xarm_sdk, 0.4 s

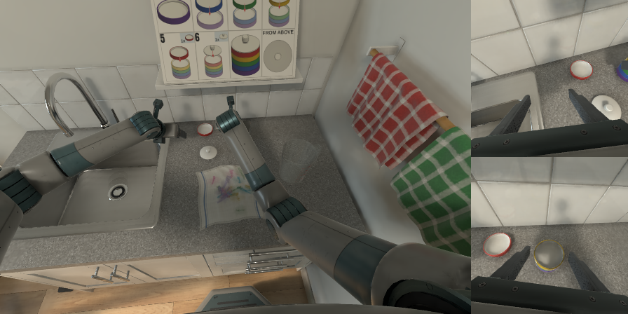R 792 -68 976, 64 -15 -76, -23 -97 0, 94. L 770 206 986, 60 -7 -80, -13 -99 -1, 94. Base. Head -5 52. Camera 132 -4 1634, 61 -6 -79, -9 -100 0
right.set_servo_cartesian([792.0, -67.9, 975.9, 180.0, -40.8, -13.2])
right.set_gripper_position(626)
left.set_servo_cartesian([770.1, 206.5, 986.0, -179.6, -37.2, -7.6])
left.set_gripper_position(624)
base.move(0.0, 0.0, 0.0)
head.move(-5.1, 52.1)

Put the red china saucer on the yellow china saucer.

right.set_servo_cartesian([718.5, -69.8, 1008.5, 180.3, -39.8, -9.9])
left.set_servo_cartesian([785.2, 160.1, 978.3, -179.6, -38.7, -9.1])
